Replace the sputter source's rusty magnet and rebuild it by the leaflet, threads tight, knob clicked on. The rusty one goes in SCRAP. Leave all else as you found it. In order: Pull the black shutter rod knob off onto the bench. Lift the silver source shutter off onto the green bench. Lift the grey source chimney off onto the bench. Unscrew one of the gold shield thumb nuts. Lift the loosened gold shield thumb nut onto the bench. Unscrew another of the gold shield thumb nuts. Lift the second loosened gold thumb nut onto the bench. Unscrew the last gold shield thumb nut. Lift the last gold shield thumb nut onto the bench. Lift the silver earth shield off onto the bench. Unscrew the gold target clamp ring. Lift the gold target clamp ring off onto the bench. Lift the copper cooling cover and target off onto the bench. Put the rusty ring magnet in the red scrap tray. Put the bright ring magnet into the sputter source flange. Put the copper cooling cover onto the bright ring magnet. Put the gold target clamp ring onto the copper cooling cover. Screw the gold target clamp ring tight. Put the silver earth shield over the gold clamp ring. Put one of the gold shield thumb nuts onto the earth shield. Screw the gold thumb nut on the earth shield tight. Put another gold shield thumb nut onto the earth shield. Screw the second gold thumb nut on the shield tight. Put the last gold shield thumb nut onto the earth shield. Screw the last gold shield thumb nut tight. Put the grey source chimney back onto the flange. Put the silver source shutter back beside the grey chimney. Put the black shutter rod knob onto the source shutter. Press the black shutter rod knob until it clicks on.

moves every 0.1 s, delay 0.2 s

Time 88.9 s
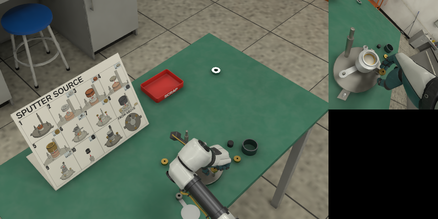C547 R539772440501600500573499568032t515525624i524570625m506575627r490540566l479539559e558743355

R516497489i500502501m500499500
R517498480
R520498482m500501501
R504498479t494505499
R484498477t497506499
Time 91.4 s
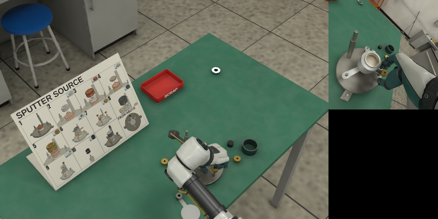C547 R539772442500600500573500568029t515526624i524567625m506573626r490540566l479539559e558742356

R517498480
R520497482
R505498479t495505499m500501500
R484498477t497505499
R477499492t500501500
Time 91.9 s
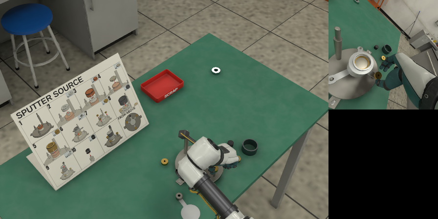C547 R547772440500600500573500568031t516521625i524568626m506568625r490540566l479539559e567744355

R483498511
R482498516
R482499513i500492498
R496499518i500492499
R512499523i500496499m501492498
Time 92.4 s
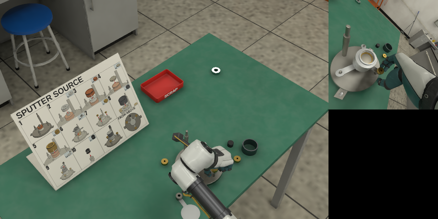C547 R541772439501600500573499568031t515525624i524573626m506571626r490540566l479539559e560744354

R518497509i500501500m500494499
R516497489m500499500
R517498480
R520498483
R509499487t494505499
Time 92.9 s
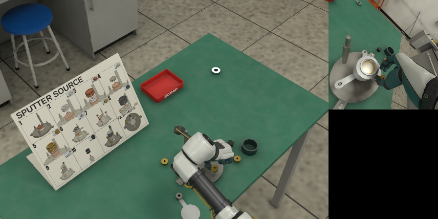C547 R543772444500600500573500569028t518524625i524567625m506567625r490540566l479539559e563742357

R493501490t496506498
R488501494t500502499
R493499497t501500500
hold
hold
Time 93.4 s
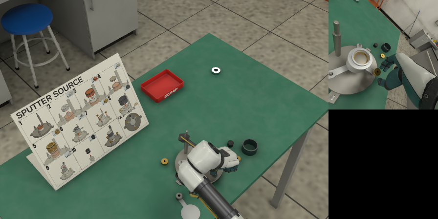C547 R545772438500600500573500568026t514526624i524568625m506568625r490540566l479539559e566745353

hold
R496497490
R491496485
R489497496
R488498512
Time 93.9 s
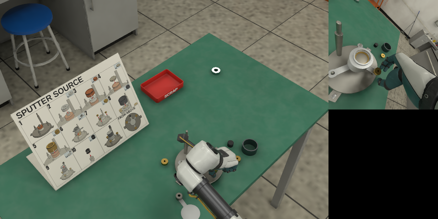C547 R545772437500600500573500568027t515526624i524568625m506568625r490540566l479539559e565745352

R483498516i500493499
R481498512i500491499
R495499518i500492499
R512499523m500492498
R518498509i500501500m500494498
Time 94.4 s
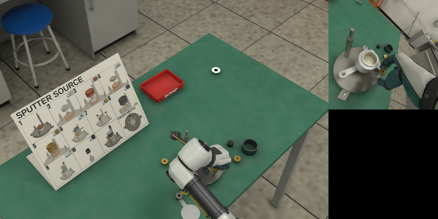C547 R540772440501600500573499568031t515526624i524571626m506573626r490540566l479539559e558743355

R516498489i500503500m500499500
R517498480
R520498481
R504498479t494505499
R484498477t497505499
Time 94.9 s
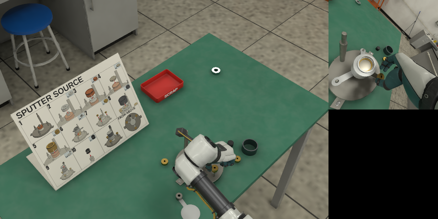C547 R545772442500600500573500568032t519521625i524568625m506568625r490540566l479539559e565743356

R478498492t500501500
R483498511
R482499516i500495500
R482499513i500492499
R496499518i500492499
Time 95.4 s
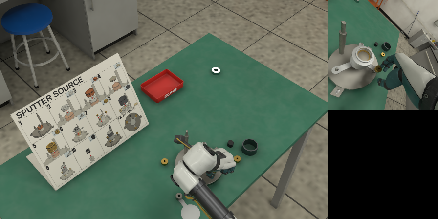C547 R542771437501600500573499568030t514525624i523574626m506568625r490540566l479539559e562745353

R512499523
R518498509i500501500m500494498
R515498489m500499500
R517498480
R520498482
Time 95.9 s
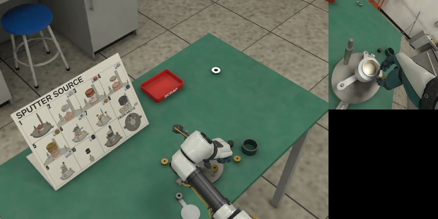C547 R542772446500600500573500568027t516525624i524566625m506568625r490540566l479539559e561741359

R504498479t495505499
R484498477t497506499
R478498492t500501500
R483498511
R482498516
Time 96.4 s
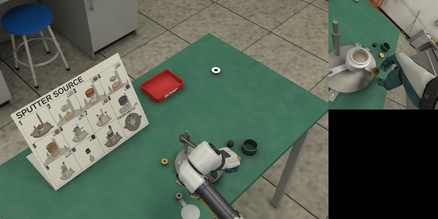C547 R545772436500600500573500568027t514526624i524568625m506568625r490540566l479539559e566746352

R482499513i501493499
R496499517i500493499
R512499523m501493498
R518498509i500500501m500494498
R515498489i500502501m500499500
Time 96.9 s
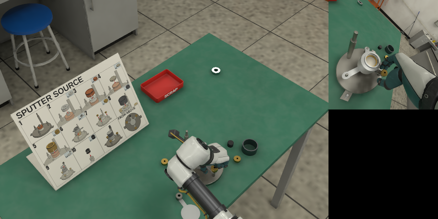C547 R539772442501600500573500568029t515525624i524567625m506572626r490540566l479539559e558742356

R517498480
R521498483m500501500
R509499487t495505499
R492501490t497506499
R488501494t500502499
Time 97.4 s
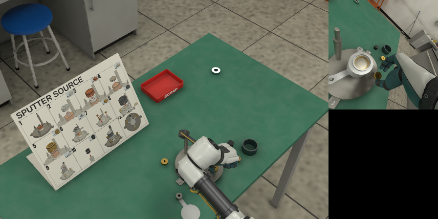C547 R547771441500600500573500568032t516521625i524568626m506568625r490540566l479539559e568744355

R493500497t501500500
hold
hold
hold
R496496490
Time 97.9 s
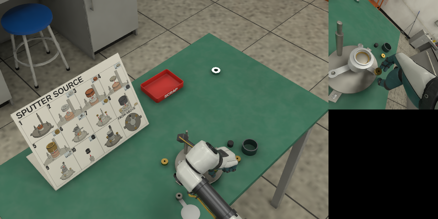C547 R545772438500600500573500568027t515526624i524568626m506568625r490540566l479539559e565745353

R491494485
R489496496
R489498512
R484498516i500492498
R482498512i500490498
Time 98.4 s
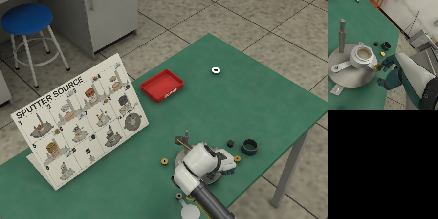C547 R543772436501600500573499568031t515525624i524575627m506568625r490540566l479539559e563746351

R495498517
R512499523m501493499
R518498509i500501500m500494499
R515498489i500503501m500499500
R517498480
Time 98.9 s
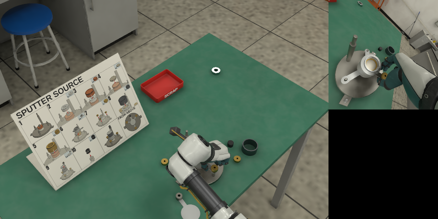C547 R540771445500600500573500568027t515525624i524565625m506569625r490540566l479539559e559741358

R520498483t496502500
R509500487t494505499
R493502490t496506499
R488501494t500501500
R493499497
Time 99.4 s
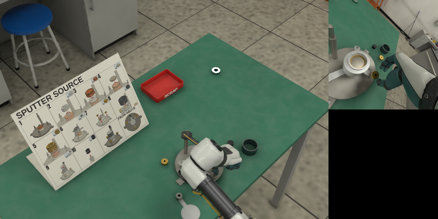C547 R548771439500600500573500568028t515524625i524568626m506568625r490540566l479539559e568744354

hold
hold
hold
R496496490
R491495485
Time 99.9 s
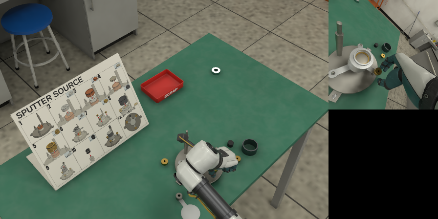C547 R545772438500600500573500568027t515525625i524568626m506568625r490540566l479539559e565745353

R489496497
R488497512
R483498515i500493498
R481498511i500491498
R492499511i500491498
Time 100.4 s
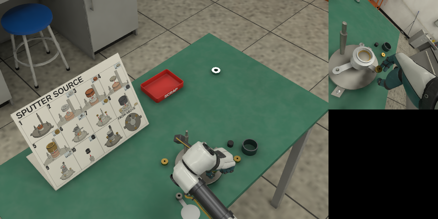C547 R542771438501600500573499568031t515525625i523575627m506568625r490540566l479539559e562745353

R505499512500500501500t500506500i500498500m501496499
R512500503500505500500i500503501
R511499492500510500500t500505500i500504501
R507499490500508500500t500504500m500501499
Rt500502499i500498499m499498499
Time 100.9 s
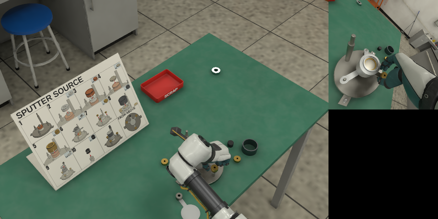C547 R540771443500600500575500566024t515530625i524567625m507571626r490540566l479539559e559742357

R501499498500501500500t500507498i500495499m499495499r500500499l500500499
Rt501513495i499493498m500492498r500500497l501500497
Rt501517494i499492498m500492497
Rr500500497l501501497
Rm500497499r500500497
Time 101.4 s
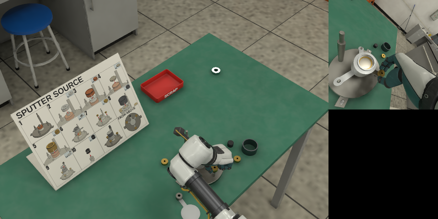C547 R542772441500600500580500560019t515532624i524565625m506566624r490540564l479539558e560742356

Rr500500497l500500498
Rr500500497l500500498
Rl500500498
R501497500501499500500r500501497l500501498
R501496500501494500500
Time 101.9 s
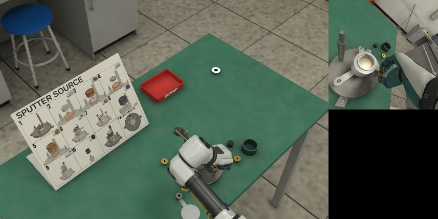C547 R542772441500600499580500560017t515533624i524565624m506565623r490540559l479540554e560742356

R502496500500487500500
R502496500500474500500t502515495r499501499l500501499
R501496500501461500500
R501496500501455500500r500501499l500501499
R501496500501456500500r500502499
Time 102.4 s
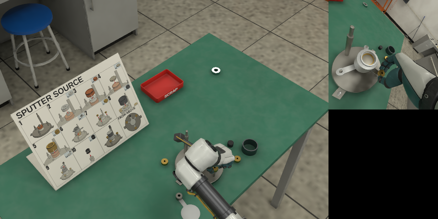C547 R542772441500600499561501579017t515533624i523565625m506564623r490541557l478541552e565744354

R500494500501472500500
R499493500
R499493501
R499493501501499500500
hold
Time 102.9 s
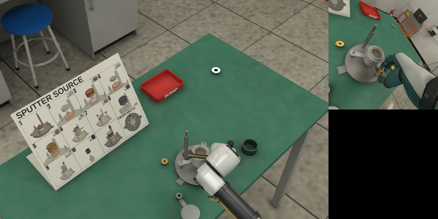C547 R543772440500600499516501599017t516533624i524565625m506564623r490543556l478542551e581746351

hold
R499496501
R499498501t500512497i499494499
R499498501t500504499i500498500m500499500
Rt500499500i500501500m500501500
Rt500498500i500503500m500503500
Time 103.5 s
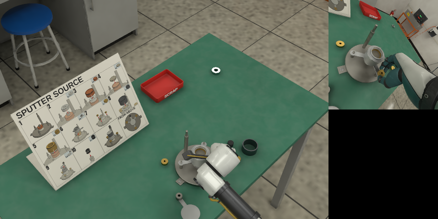C547 R543772440501600500515500599017t516532624i523565625m506564623r490543556l478542551e581746351

hold
Ri500501500m500501500
R500499499500503500500i500498500m500499500
R500499499500521500500t501501499
R499499499500541500500m500499500
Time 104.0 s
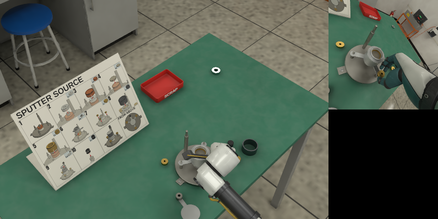C547 R542772441500600500515500599023t516529624i523568625m506567623r490543556l478542551e581746352

R498498499500551500500t501502499
R498498499500550500500
R499498499500532499500
hold
hold
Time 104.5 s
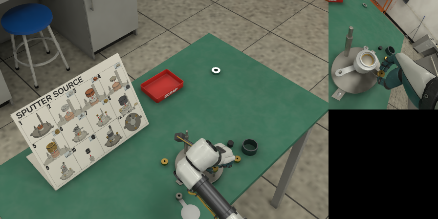C547 R542772441499600500572501569021t516529624i523566625m506565623r490543556l478542551e563743355

Rt499498501i500496501m500498502r500497510l501497509
Rt499497501
Ri500495500m500497501
Rt499499500i500499499m500495500
Rm500495500
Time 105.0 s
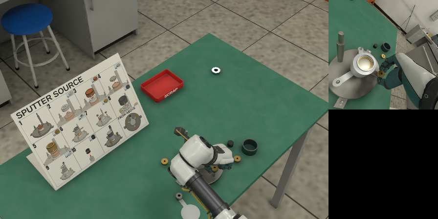C547 R543772441500600500579500561021t516527624i524564626m506564625r490540564l479539558e560742357

Rt500504499i500496499m500499499
R499498498t501510498i499493499m500497498r500500499l500501498
Rt501516496i499490498m500494497r500500497l501500497
Rt501516496i498489497m499492497l501500497
R499497498500495500500i498488496m499491496r500500497l501500497
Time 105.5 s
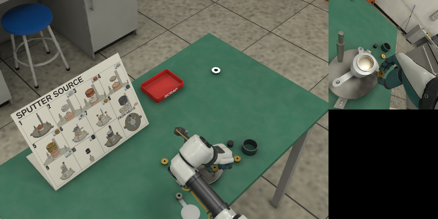C547 R543772441500600500579500561017t515529624i524562626m506562625r490540565l479539559e560742357

R500496498500487500500r500500497
R500497498500473500500l500500498
R500497499500461501500t501515495m500492497r500500497l500500498
R500497498500455501500
R499496498501457500500m500493497r500501497l500501498
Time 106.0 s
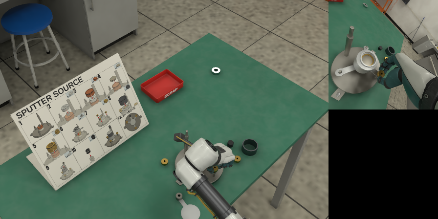C547 R542772441501600499560500580016t515530624i524562626m506561625r490540560l479539555e565744354

R499495498501472500500
R499494498
Rr500501499l500501499
R499494499
hold
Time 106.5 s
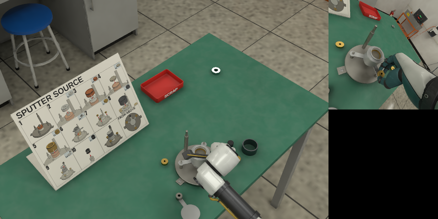C547 R542772441500600500516500599015t516531624i524562626m506561625r490541557l479540552e581746352

Rr499501499l500501499
hold
R499497499
R499499499t500511497i498491497m500494498
Rt500504499i499497499m500498499
Rt500499500i500501500m500501500
Rt500497500i500503500m500503500
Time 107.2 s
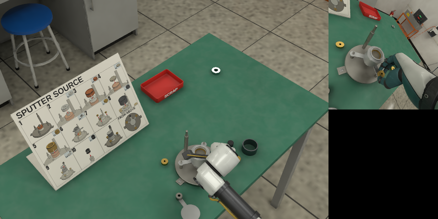C547 R542772441500600500516500599015t515531624i524562626m506561625r490542556l478542551e581746351

R500499499t500495500i500505500m500505500
Rt500495500i500506499m500506499r500499504l500500503
Rt500498500i500504499l500499504
R500498499i499501500m501502500r500499507l501498506
R500498499500503500500l501499503
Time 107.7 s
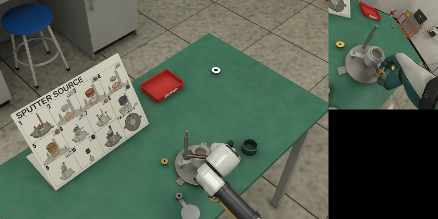C547 R542772441500600500516500599026t515526624i524568626m505567625r490542557l478542552e581746351

R500498499500521500500r500499505l500500502
R499498499500541500500i500499500r500500502l500500502
R498498499500551500500r500500502
R498498499500550499500
R499498499500532499500l501499501
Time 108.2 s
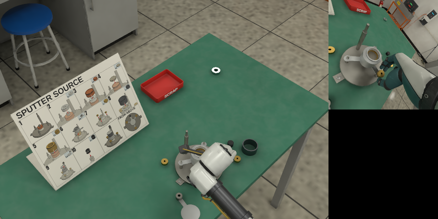C547 R543772441500600500543500590028t515525624i523569626m506569625r490540565l478540557e573746352

hold
hold
Rt500504500i500494500m500495500
hold
Ri500494499m500495500
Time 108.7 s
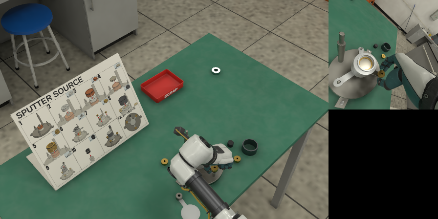C547 R542772441500600500580500560028t515525624i524568626m506569625r490540566l479539559e560742357

Rt500503500i500499499m500495500
Rt500503500m500495500
Rt500502499i499497499m500499499
Rt501508498i499494499m500497498r500500498l500500498
Rt501511497i499492498m500495497r500500497
Rl501500497
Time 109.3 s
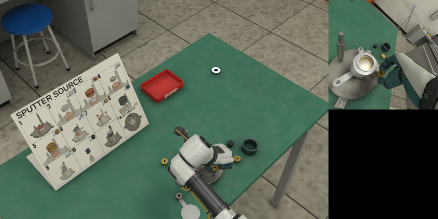C547 R542772441500600500580500561019t515529624i524564625m506563625r490540566l479539559e560742357

R500497498500494500500m499494498r500500497
R500496498500487500500t501511497r500500497l501501498
R500496499500473500500i499492498r500500497l500500498
R500497499501461500500t500513496i499491498m500494497r500500497l500500498
R500497498501456500500t500515496m500493497l500500498
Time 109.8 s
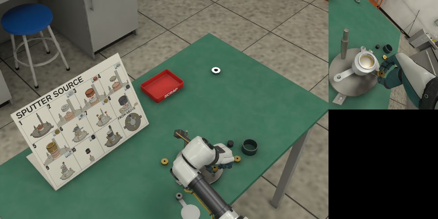C547 R542772441500600499571500570016t516531624i524563625m506562625r490540562l479540555e562743356

R500496498500458500500t500515495r500501497l500501498
R499495499500472501500i498491497l500501498
R499494499500489501500r500501498
hold
R499494499r500501499l500501499
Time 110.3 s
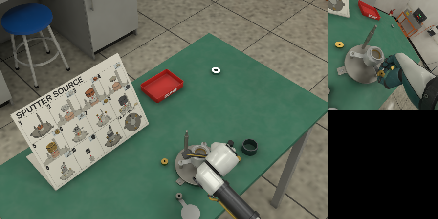C547 R542771441500600500516500599015t516531624i525562626m505562625r490541558l478541552e581746352

hold
hold
R500497499r500501499
R500499499t500511497i498493498m500494498
R500499499t500504499i499498499m500498499
Rt500499500i500501500m500501500r500499501
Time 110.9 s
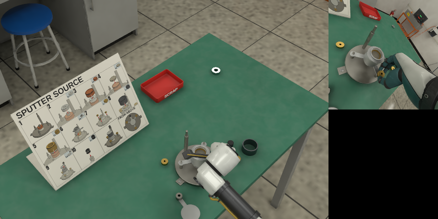C547 R542771441500600500516500599015t515531624i524562625m505562625r490542556l478542551e581746352

R500499498t500497500i501503500m500504500
Rt500496500i500504500m500505500
hold
Rt500499500i500504500r500500502l500499501
Ri500502500r500498503l500499503
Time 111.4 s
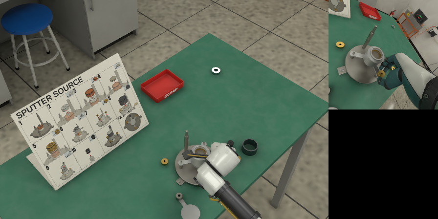C547 R542771441500600500516500599024t515527624i524566625m505566625r490541557l478542551e581746352

R500499499500503500500t500499500m501501500r500499505l501498504
R500499499500521500500l500500504
R499499499500541500500r500500503l500500502
R498498499500551499500r500500502l500500502
R498498499500549499500r500500502
